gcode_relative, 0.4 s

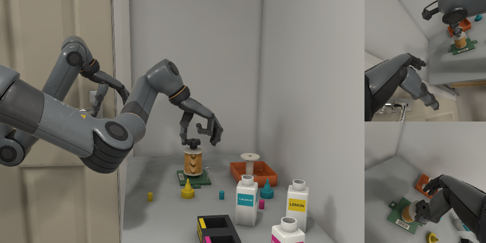R 675 -105 969, -1 0 -100, 92 -40 -1, 68, tips 17 4 124, 27 89 125, 6 89 125, -13 40 66. L 493 113 1034, 0 0 -100, -100 0 0, 96, tips 17 13 122, 29 -106 123, 6 -107 125, -18 -107 121. Base. Camera 48 -1073 1300, 49 84 -23, 86 -51 0

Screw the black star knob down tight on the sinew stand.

T1 G91 G1 X32.8 Y6.2 Z-0.5 A0.0 B0.0 C0.0 S60.2
